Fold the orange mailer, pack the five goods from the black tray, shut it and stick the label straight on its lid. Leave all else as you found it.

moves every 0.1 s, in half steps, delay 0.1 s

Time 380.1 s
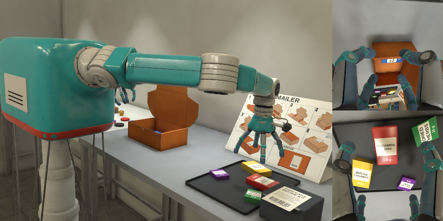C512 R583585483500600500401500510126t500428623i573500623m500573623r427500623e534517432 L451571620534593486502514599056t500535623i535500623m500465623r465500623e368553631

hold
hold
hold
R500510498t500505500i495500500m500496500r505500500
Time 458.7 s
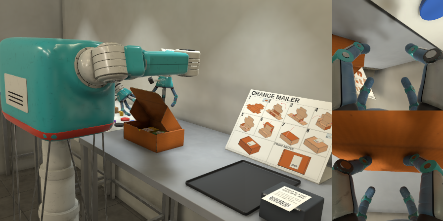C512 R499568588495600495499505600072t500457623i542500623m500542623r457500623e519515520 L462587648567573486465548581079t500547623i546500623m500454623r454500623e359528639

L561526519497520494500e573554488
L576532507498512496500
L585532497
L582530481502502500500
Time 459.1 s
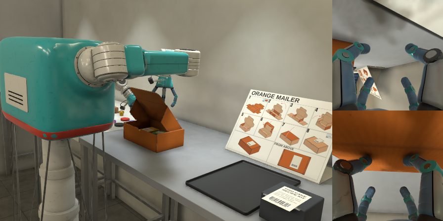C512 R499568588495600495499505600072t500457623i542500623m500542623r457500623e519515520 L475593651567570477474551582079t500547623i546500623m500454623r454500623e372537637

L577520469
Ri502500500 L570514454
L563508443e554500479
L557504439
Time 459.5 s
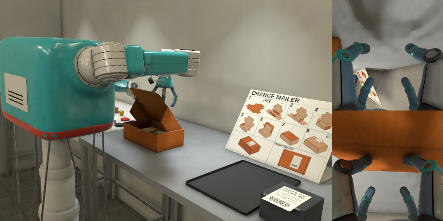C512 R499568588495600495499505600072t500457623i542500623m500542623r457500623e519515520 L492598643567571477475550583079t500547623i546500623m500454623r454500623e389542631

L558502435
L558502433
Ri503500501 L556502437
L538500457
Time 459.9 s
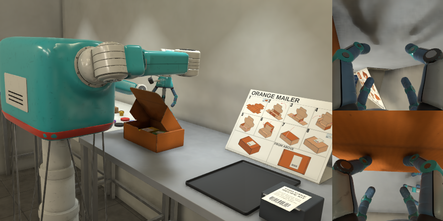C512 R499568588495600495499505600072t500457623i542500623m500542623r457500623e519515520 L505600630567571477475550583079t500547623i546500623m500454623r454500623e400542626

L514498481
hold
hold
R485510485502504498500i503500500
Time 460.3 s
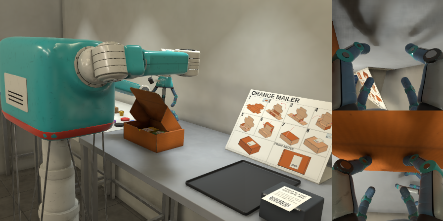C512 R499568588495600495499505600072t500457623i542500624m500542623r457500623e519515520 L508600626567571478475550583079t500547623i546500623m500454623r454500623e405542623

R472524472506506495500
R467534467507504493500
R470536471507502493500i503500500
R476536478506502495500
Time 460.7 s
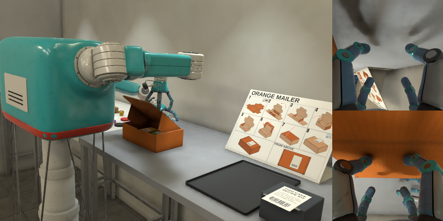C512 R494573583499600499502501600071t500458623i542500623m500542623r457500623e522518517 L508600626567571478475550583079t500547623i546500623m500454623r454500623e405542623

R480538480505500494500
R481536484505500494500
R487528489504500496500i503500500
R504486504500500502500
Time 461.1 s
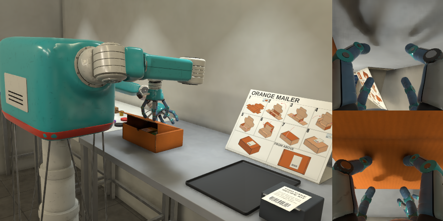C512 R490581580503600503503497600071t500458623i542500623m500542623r457500623e524522515 L508600626567571478475550583079t500547623i546500623m500454623r454500623e405542623

R524444522493500507500
R537426535489500509500
R541430540489500509500i499500500
R543438542491500509500i498500500
